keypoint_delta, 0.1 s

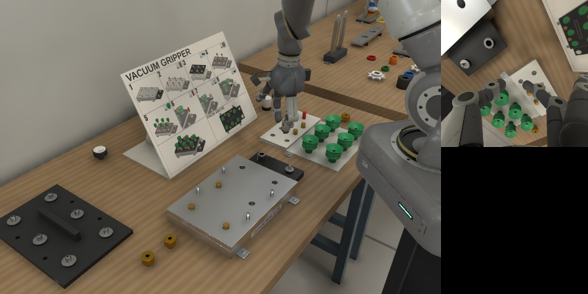R 178 609 1034, -1 100 1, -23 -1 97, 34, tips 0 -30 175, 30 123 159, 0 27 178, -30 123 159. Base. Camera 1510, 0 56 83, 100 0 0

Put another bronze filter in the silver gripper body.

R533509544502500494502501503t500499500i500502498m500500500r500503497 B500500500
